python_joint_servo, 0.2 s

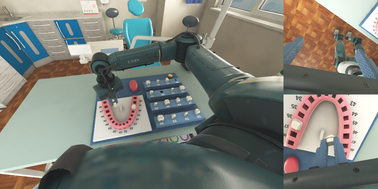R joints 88 28 -95 100 -93 84 64, 439 -79 131, -1 -1 -100, -15 99 0, 14. L joints 157 55 -122 96 -53 112 -142, 360 321 471, 0 0 -100, 0 -100 0, 110. Torso joints 469. Base. Head -30 48. Camera 97 -39 535, 58 -33 -74, -50 -87 0
right.servo_j([1.530, 0.488, -1.664, 1.752, -1.623, 1.475, 1.122])
right.gripper.move(0.014)
left.servo_j([2.737, 0.968, -2.129, 1.675, -0.916, 1.957, -2.485])
left.gripper.move(0.110)
torso.move(0.469)
base.move(0.000, 0.000, 0.000)
head.move(-0.525, 0.839)

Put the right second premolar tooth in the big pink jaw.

right.servo_j([1.495, 0.374, -1.670, 1.697, -1.656, 1.452, 1.288])
right.gripper.move(0.007)
left.servo_j([2.737, 0.967, -2.128, 1.675, -0.915, 1.958, -2.484])
head.move(-0.522, 0.838)
